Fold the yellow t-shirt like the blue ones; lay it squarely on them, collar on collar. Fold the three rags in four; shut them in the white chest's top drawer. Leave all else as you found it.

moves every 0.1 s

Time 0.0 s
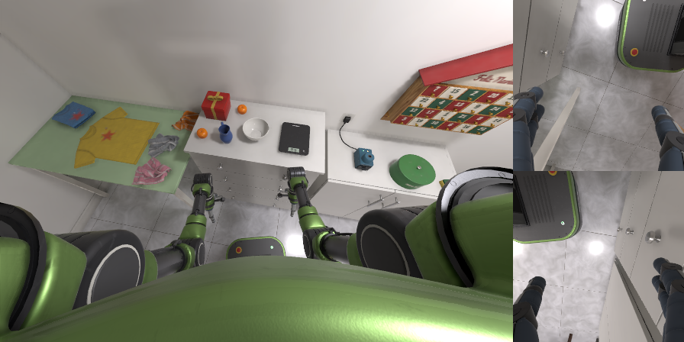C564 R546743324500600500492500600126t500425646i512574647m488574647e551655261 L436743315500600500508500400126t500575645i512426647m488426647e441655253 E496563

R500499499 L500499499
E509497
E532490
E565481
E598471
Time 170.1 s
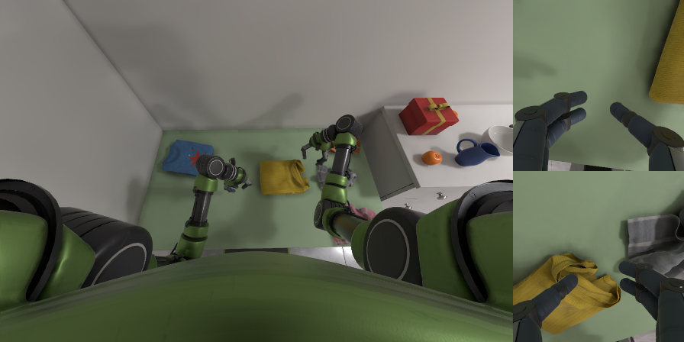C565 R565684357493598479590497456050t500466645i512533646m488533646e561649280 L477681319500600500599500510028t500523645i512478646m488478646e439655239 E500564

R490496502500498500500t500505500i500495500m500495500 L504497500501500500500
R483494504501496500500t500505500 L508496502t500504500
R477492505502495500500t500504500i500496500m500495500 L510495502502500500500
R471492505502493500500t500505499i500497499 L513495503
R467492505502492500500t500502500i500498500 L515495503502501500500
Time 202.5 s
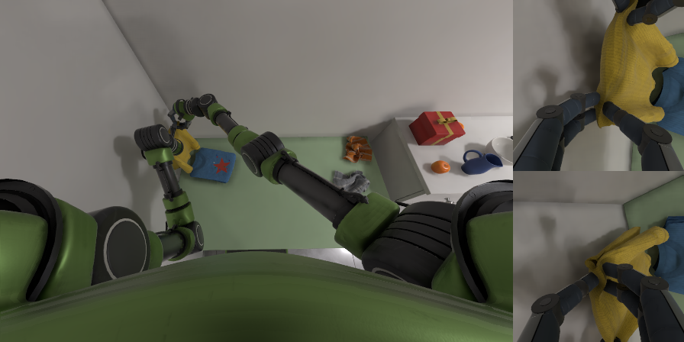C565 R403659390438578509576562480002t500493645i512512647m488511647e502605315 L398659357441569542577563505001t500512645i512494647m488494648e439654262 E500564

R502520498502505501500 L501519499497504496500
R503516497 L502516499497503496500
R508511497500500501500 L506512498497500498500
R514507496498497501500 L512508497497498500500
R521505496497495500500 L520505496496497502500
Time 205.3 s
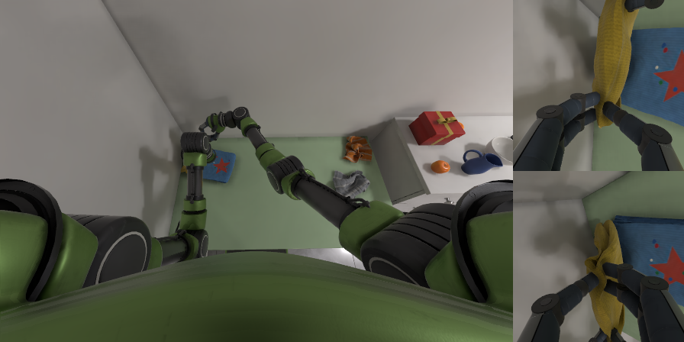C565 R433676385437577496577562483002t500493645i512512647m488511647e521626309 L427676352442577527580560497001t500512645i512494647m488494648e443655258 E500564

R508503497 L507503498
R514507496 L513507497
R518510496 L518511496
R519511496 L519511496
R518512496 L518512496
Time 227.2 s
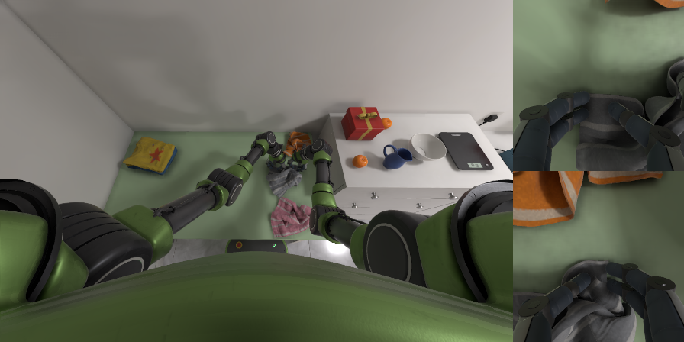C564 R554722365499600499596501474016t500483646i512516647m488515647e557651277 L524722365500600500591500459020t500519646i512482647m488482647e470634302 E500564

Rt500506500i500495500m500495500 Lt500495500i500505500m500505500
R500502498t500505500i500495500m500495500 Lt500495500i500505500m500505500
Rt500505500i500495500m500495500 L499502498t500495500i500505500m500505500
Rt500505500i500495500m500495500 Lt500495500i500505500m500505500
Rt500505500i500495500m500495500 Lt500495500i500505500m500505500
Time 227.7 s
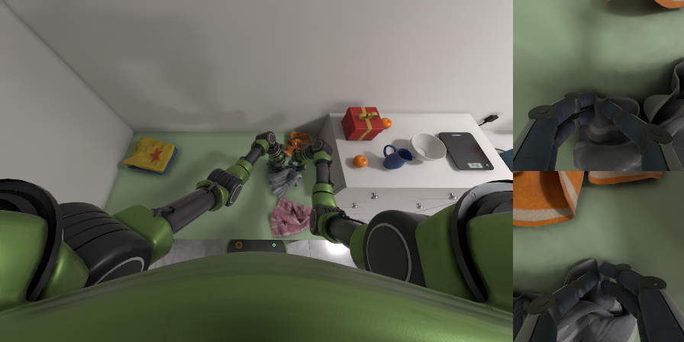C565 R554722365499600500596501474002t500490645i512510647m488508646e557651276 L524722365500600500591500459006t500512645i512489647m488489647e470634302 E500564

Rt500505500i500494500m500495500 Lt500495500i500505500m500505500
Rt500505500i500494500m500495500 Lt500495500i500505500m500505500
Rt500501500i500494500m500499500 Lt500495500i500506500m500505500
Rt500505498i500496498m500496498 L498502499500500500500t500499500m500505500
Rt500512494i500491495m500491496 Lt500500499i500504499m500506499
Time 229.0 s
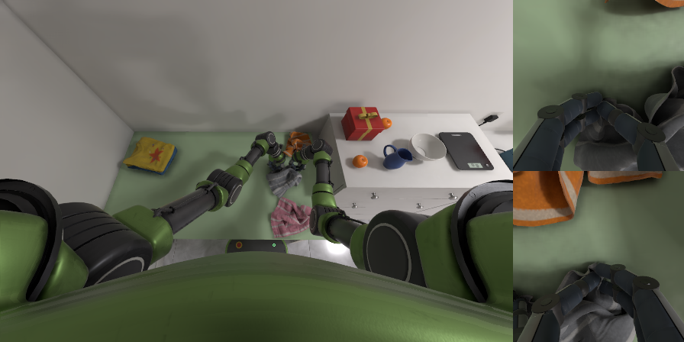C565 R554722365499600499596501474000t500493646i512505647m488506647e557651276 L524722365500600500591500459000t500507645i512496647m488495647e469634301 E500564

R499497499 L498495499
R499494498 L497492499
R499490498 L497490498
R499488498 L496489498
R499488499 L497488499
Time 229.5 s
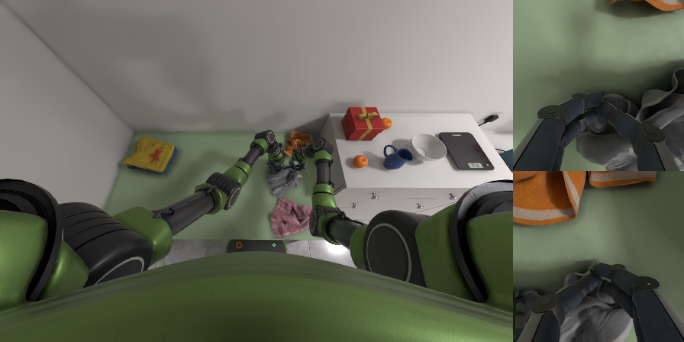C565 R554719364499600499596501474000t500493646i512505647m488506647e557651275 L522719365500600500591500459000t500507645i512496647m488495647e468636299 E500564

R500488499 L496488499
R500489499 L497489499
R500490499 L497490499
R499492499 L498492500
R499494499 L498494499
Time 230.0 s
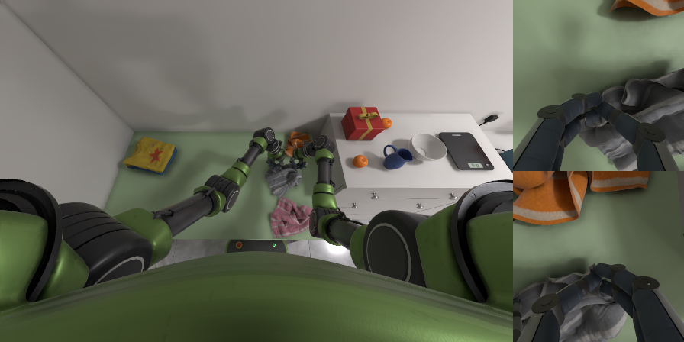C565 R554715364499600499596501473000t500493646i512505647m488506647e557651275 L522714365500600500591500459000t500507645i512496647m488495647e467638297 E500564

L498496499
hold
hold
hold
R500494499 L498495499
R500489498 L496489498500499500500
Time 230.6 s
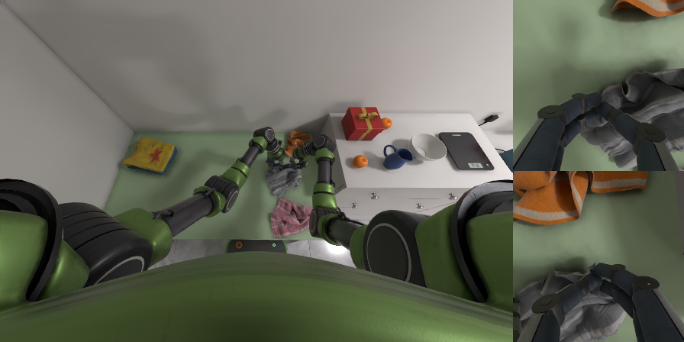C565 R554713364499600499596501474000t500493646i512505647m488506647e556651275 L521713365500600500591500459000t500507645i512496647m488495647e466638297 E500564

R501482498501499499500 L493482497500498500500
R501477497 L491477496500497500500
R500470497500498500500 L489471497500497500500
R500466497500498500500 L487467497499496500500
R500464498500498500500 L486465497499496500500
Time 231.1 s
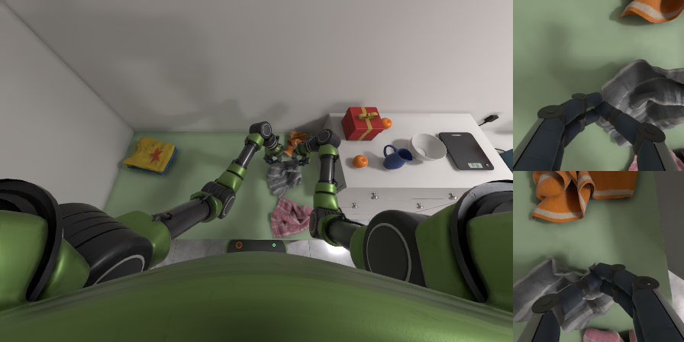C565 R554702363500600500597501476000t500493646i512505647m488506647e557652274 L517701364500600500593500463000t500507645i512496647m488495647e463642293 E500564

R500464498500498499500 L485465497499495500500
R500465498501498500500 L484466498500495500500
R499465498502497500500 L483465499500495500500
R497465498504498500500 L483465499501495500500
R495464499505498500500 L482464499502495499500
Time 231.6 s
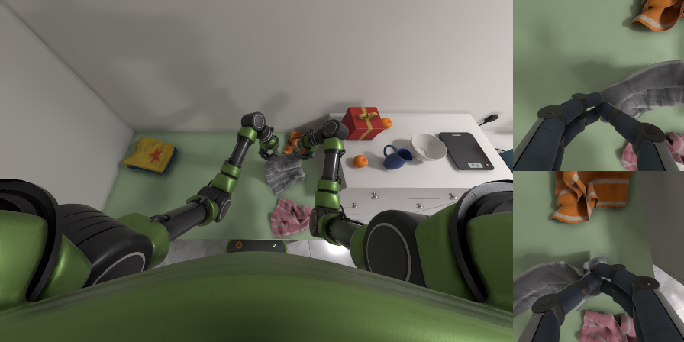C565 R555687363500600503598501479000t500493646i512505647m488506647e557651275 L511687363501600500595499470000t500507645i512496647m488495647e459644290 E500564

R493464499505498500500 L482464499503495499500
R492463499505498500500 L481464499503495498500
R490464499506498500500 L481465500503495498500
R489465499506499500500 L480465500503495498500
R487466500506498500500 L480465500503495499500
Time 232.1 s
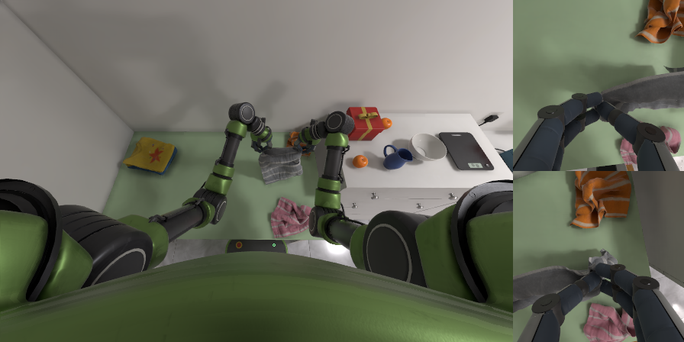C565 R551670363500599513598503482000t500493646i512505647m488506647e556651275 L502670364504600506598498478000t500507645i512496647m488495647e456645288 E500564

R486467500506498501500 L479467500503495499500
R486469500506498501500 L478469500503495499500
R485471500505499501500 L477471501503494499500i500512494
R484474501504498500500 L476474501503494498500
R483476502503498500500 L475476501504495498500
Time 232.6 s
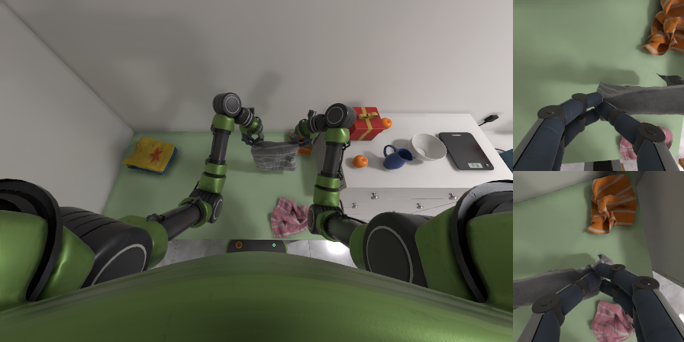C565 R544657364498598520599505485000t500493646i512505647m488506647e555651278 L492657365505599511599496487000t500507645i512496647m488495647e453646289 E500564

R481477503502497501500 L474478502505495498500
R479477504501497501500 L472478504506495498500
R476478506500497501500 L470479506506495499500
R474479508499497501500 L468479508506495499500
R471480510499497501500 L466480510506495498500
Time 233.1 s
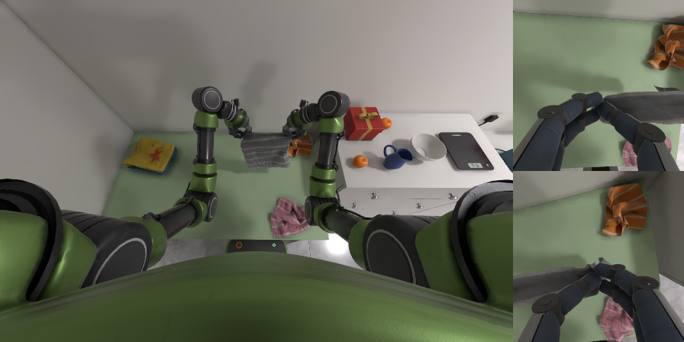C565 R535648367496598521599506489000t500493646i512505647m488506647e553648285 L481648367507598519600495493000t500507645i512496646m488495647e448646289 E500564

R470481512499497501500 L465481511506495498500
R468483512499497501500 L464483511506495498500
R468485513499497501500 L464485511506495499500
R467488513499497501500 L464488512506495499500
R468491513499497501500 L464491512506495499500
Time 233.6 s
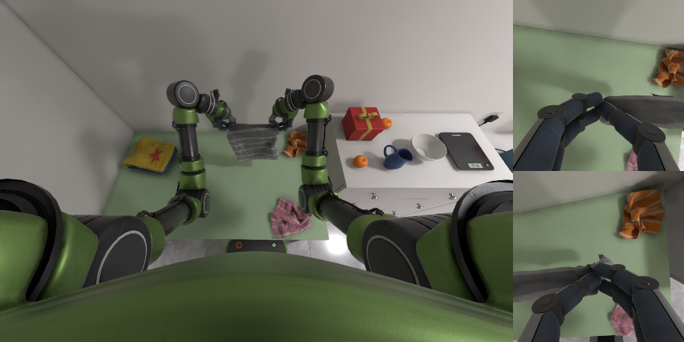C565 R519641373494598519600507494000t500493646i512505647m488505647e548643295 L464641373508595530600491501000t500507645i512496646m488496647e442645291 E500564

R468494513498497500500 L465494513506495499500
R469497513497497499500 L465497512506496499500
R469498514496498498500 L466499513505497500500
R469499514494499497500 L465500513504498501500
R469499515493499497500 L465499514503499502500
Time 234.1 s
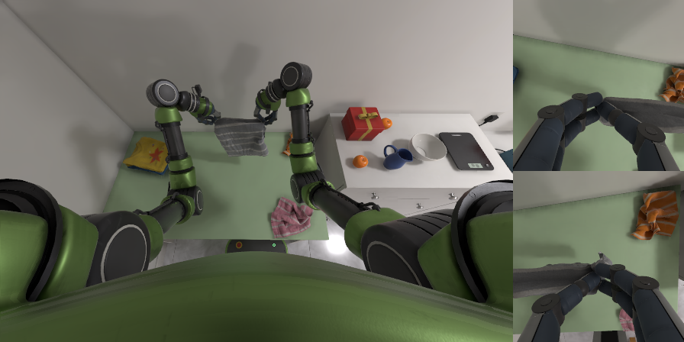C565 R505639379495599512600505497000t500493646i512504647m488505647e541637303 L448640380507593537599490505000t500507645i512496646m488496647e437645292 E500564

R469500515493499497500 L465500514503499502500
R472500514494498497500 L468500514503499502500
R475500512495499498500 L472500512503499502500
R481500510496499498500 L478499509
R487500507 L483499506502499501500
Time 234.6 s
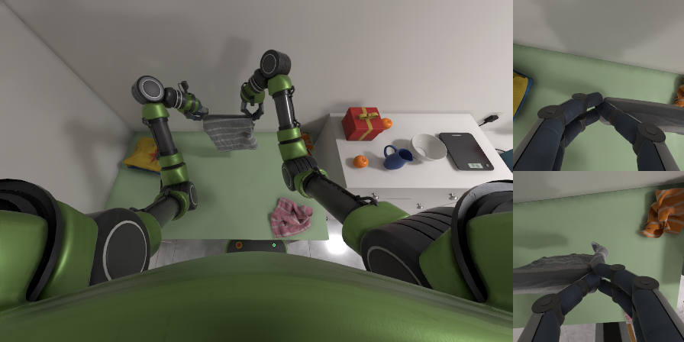C565 R492639385499600503600501499000t500493646i512504647m488505647e533629311 L436640385506591541600492505000t500507645i512496646m488496647e432643294 E500564

R494500504499500499500
L496499501
hold
hold
hold
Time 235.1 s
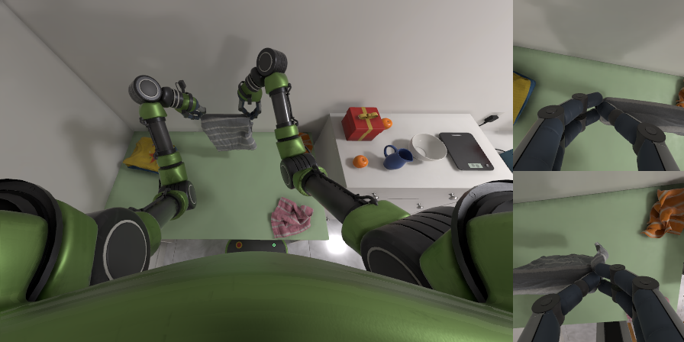C565 R491639386499600503600501499000t500493646i512504647m488505647e532627313 L434640386505591542599492506000t500507645i512496646m488496647e430642295 E500564

hold
hold
hold
hold
hold
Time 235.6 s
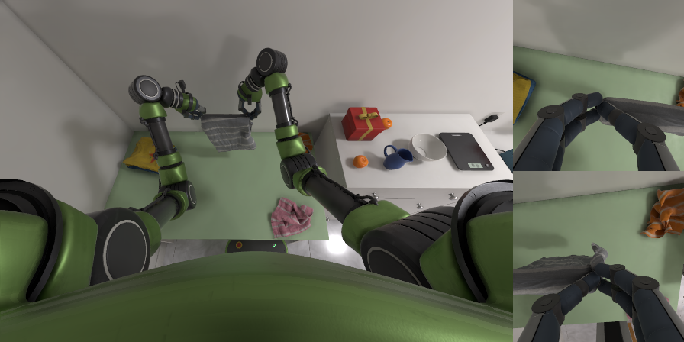C565 R491639386499600503600501499000t500493646i512504647m488505647e532627313 L434640386505591542599492506000t500507645i512496646m488496647e431642295 E500564

hold
hold
hold
hold
hold
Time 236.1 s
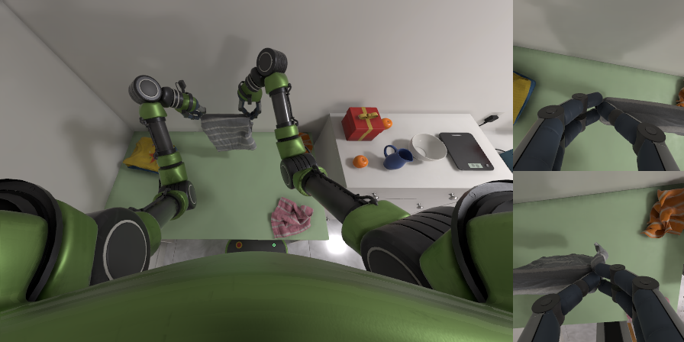C565 R491639386499600503600501499000t500493646i512504647m488505647e532627313 L434640386505591542599492506000t500507645i512496646m488496647e431642295 E500564

hold
hold
hold
hold
hold
hold
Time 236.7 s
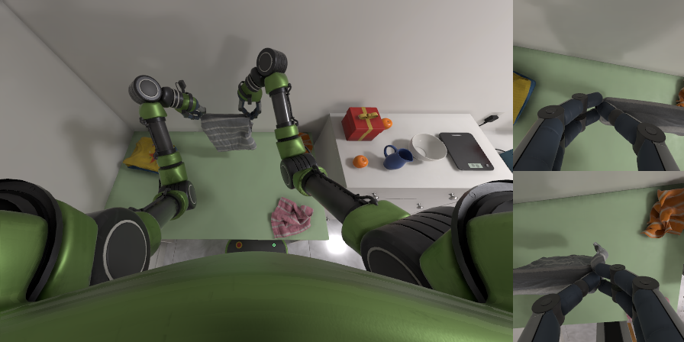C565 R491639386499600503600501499000t500493646i512504647m488505647e532627313 L434640386505591542599492506000t500507645i512496646m488496647e431642295 E500564

hold
hold
hold
hold
hold
hold
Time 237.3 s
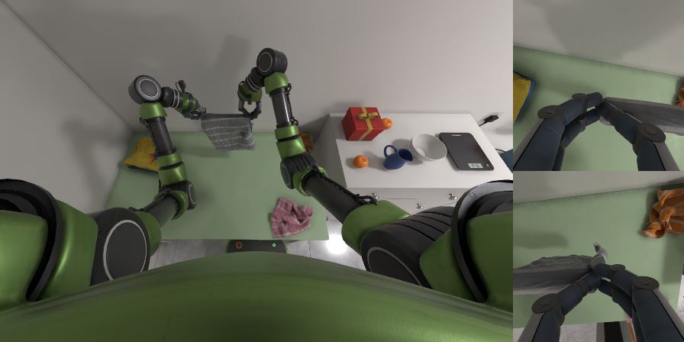C565 R491639386499600503600501499000t500493646i512504647m488505647e532627313 L434640386505591542599492506000t500507645i512496646m488496647e431642295 E500564

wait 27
Rm500487493
hold
hold
hold
hold
hold
R503504501 L500503502499500501500
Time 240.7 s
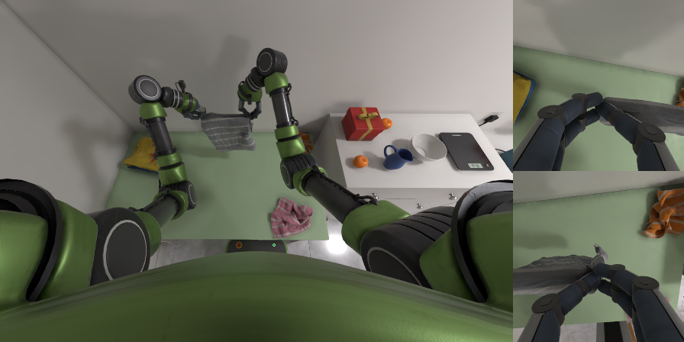C565 R491639386499600503600501499000t500493646i512504647m488505647e532627312 L434640386505591542599492506000t500507645i512496646m488496647e431642295 E500564

R502509503499499499500 L501508504498500501500
R502515506 L501513507496500502500
R501519507 L501518508495500502500
R501523507499500500500 L501522508493500503500
R501526505 L501524506492501503500
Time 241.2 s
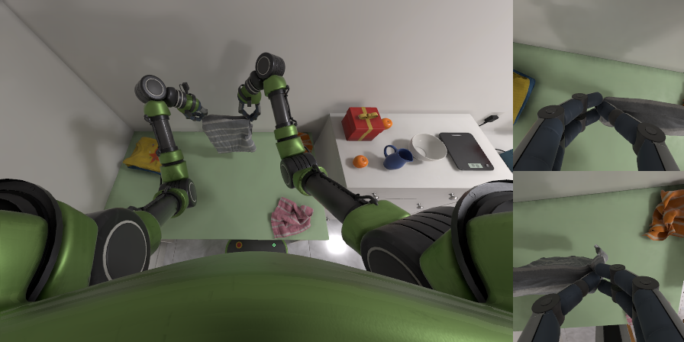C565 R490646388500600501600500500000t500493646i512504647m488505647e532627313 L434646389503593536600494506000t500507645i512496646m488496647e431641296 E500564

R501526502499500499500 L501523503493501503500
R502524497499500499500 L501522498495501502500
R502521490 L501521491
R502520483 L501519484499500501500
R502518477 L501517477499500502500
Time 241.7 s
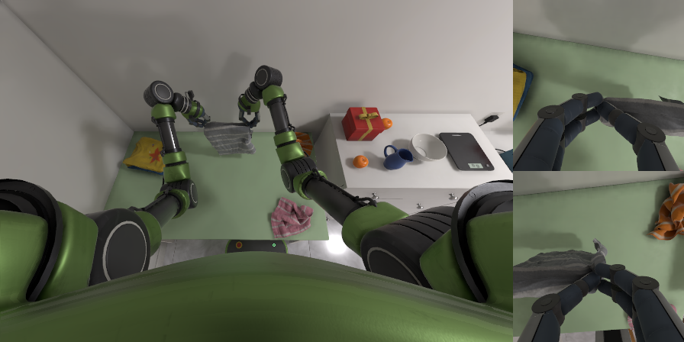C565 R490655387500600500600500499000t500493646i512504647m488505647e533630309 L434655388502596529600497505000t500507645i512496646m488496647e432642294 E500564

R503518473499500500500 L501516473
R503517470 L501517470
R503518470 L500517470499500501500
R502518472 L500518472
R502519474501500500500 L500518474498500501500
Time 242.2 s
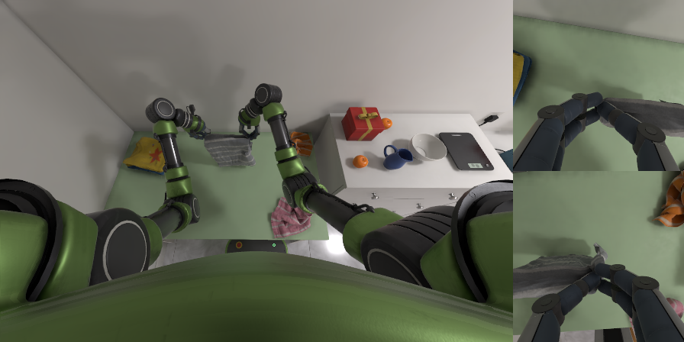C565 R490664375500600499600500499000t500493646i512504647m488505647e535639299 L434663376500596528600499505000t500507645i512496646m488496647e434648283 E500564

R502519476503500500500 L501519476498501501500
R503520476504500499500 L501519478498501502500
R503521477504500499500 L501520478497501501500
R503522477504500500500 L500520478497501501500
R503522477504499500500 L500521478497501501500
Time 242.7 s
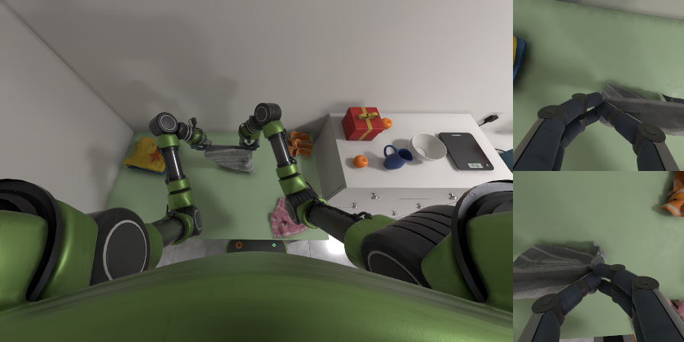C565 R490672365500600504600500499000t500493646i512504647m488505647e537646287 L434672366499597525600500504000t500507645i512496646m488496647e436652274 E500564

R503522478504500500500 L500521479497502501500
R503521478505500499500 L500521479
R502522479505500499500 L500521480498501501500
R502522479504500500500 L500522479498501501500
R502523479504500500500 L500522480499501501500
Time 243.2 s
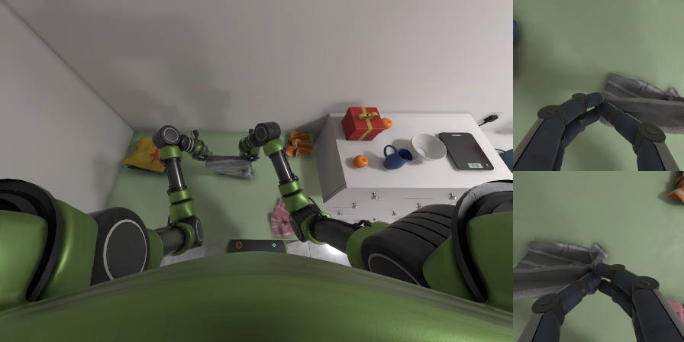C565 R489682356500599511600500500000t500493646i512504647m488505647e541651275 L433682357499598521600501502000t500507645i512496646m488496647e438654265 E500564

R503523479504500500500 L501522480
R503523479504500499500 L501522480501501501500
R503523479504500500500 L500522480
R503524480504500500500 L500523480
R503524480504500500500 L500523480501500500500
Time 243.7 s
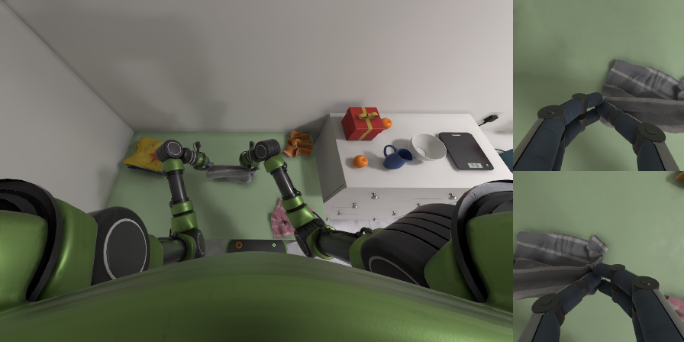C565 R490692348500599517600500500000t500493646i512504647m488505647e546654263 L433692349499598522600501500000t500507645i512496646m488496647e440655255 E500564

R502524480504500499500 L500523480
R502524480504500499500 L500523481501501500500
R502524481504500500500 L499523481501501500500
R503524481504500500500 L499524481502501500500
R503524481504500500500 L500524481
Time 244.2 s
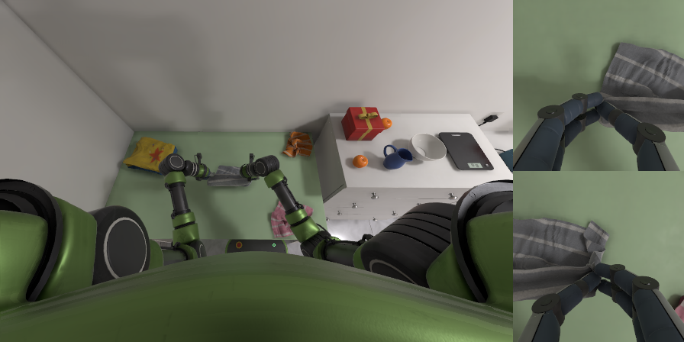C565 R489702340500597523600500500000t500493646i512504647m488505647e550655253 L433702341500597524600500500000t500507645i512496646m488496647e443655246 E500564

R503524480504500499500 L500524481502500501500
R502524480504500499500 L500523481
R502524480504500500500 L500523481502500501500
R502524481504500500500 L500523481502500501500
R503523482503500500500 L500522483502500501500
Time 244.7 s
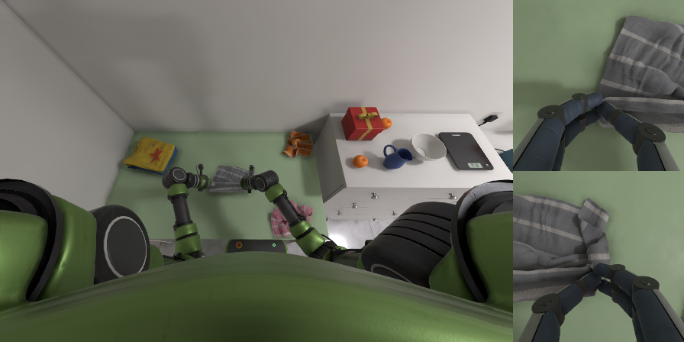C564 R489712332500596529600500499000t500493646i512504647m488505647e555655245 L433712333500596526600500500000t500507645i512496646m488496647e446654238 E500564

R503520485503500499500 L499519485
R503516488 L499515488
R503512490502500500500 L499511491501500501500
L500507495
R502504496
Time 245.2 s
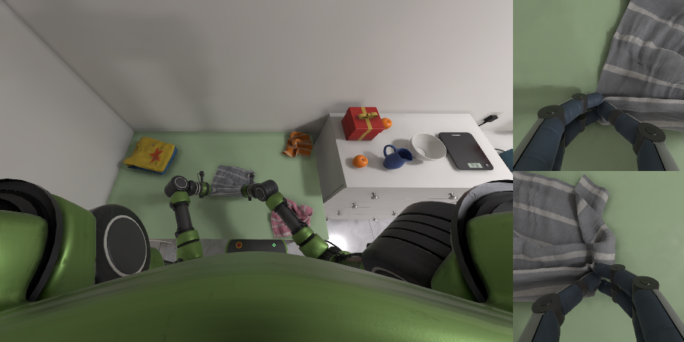C564 R490719328500595532600500499000t500493646i512504647m488505647e558655241 L433719328499596528600501500000t500507645i512496646m488496647e448654234 E500564

hold
L500500499500500500500
hold
R503500499 L500499499
R503496499 L500495499
R502491499 L500490499
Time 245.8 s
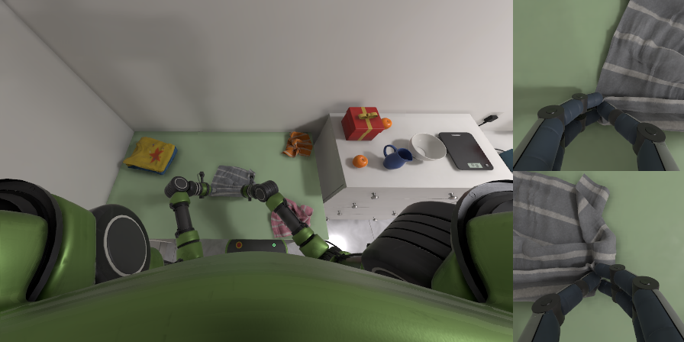C564 R489718328500595532600500500000t500493646i512504647m488505647e559655241 L433718328499596528600501500000t500507645i512496646m488496647e449654234 E500564

R501484499 L500483499
R501477499 L501477499
R500471499 L501470499501501500500
R500467499 L501466499
R500464499 L501463499501501499500
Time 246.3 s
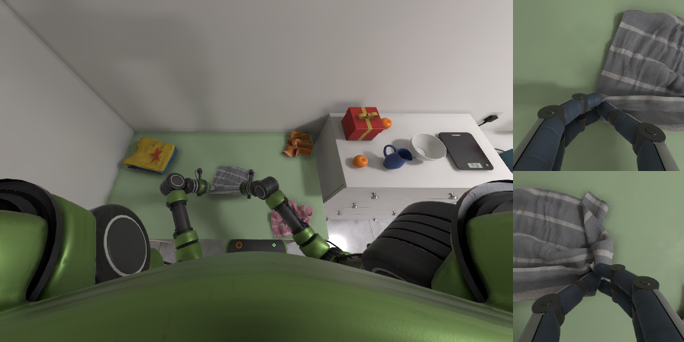C564 R489708328500595532600500500000t500493646i512504647m488505647e559655241 L433708328500596529600501499000t500507645i512496646m488496647e449654233 E500564

R501463500 L501463499501500499500
R501462500501500499500 L501462499503500500500
R501462501502500499500 L501462500504500501500
R500462500503500500500 L500462500505500501500
R500462501503500500500 L500462500505499501500
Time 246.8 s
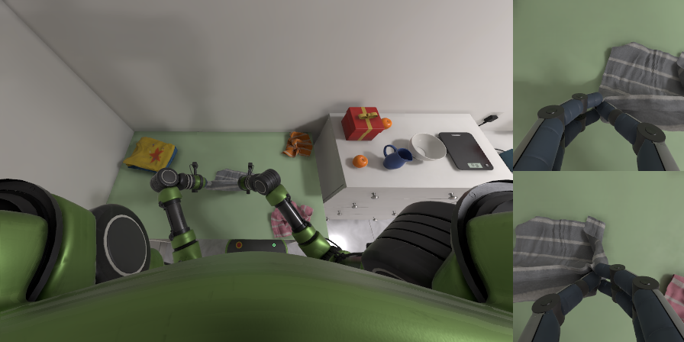C564 R489693328500594533600500499000t500493646i512504647m488505647e558655242 L434693328500595532600500499000t500507645i512496646m488496647e450653232 E500564

R500462501503500500500 L500463501505499500500
R500462501 L501463501504499500500
R501464500502500500500 L501463501505500501500
R501465500503500500500 L500464500505500500500
R500467499504500500500 L500464499505498496500
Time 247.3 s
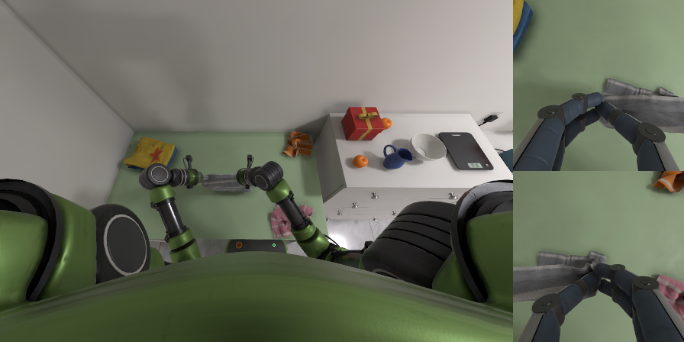C564 R489675329500593538600500500000t500493646i512504647m488505647e556655245 L434675329499592540600501500000t500507645i512496646m488496647e449654233 E500564

R500468498504500499500 L499465498505496490500
R500470498505500499500 L499466498506495486500
R500471498505500500500 L499467497506495484500
R500472497505500500500 L499467497506495483500
R501473497505500500500 L499468497506495483500
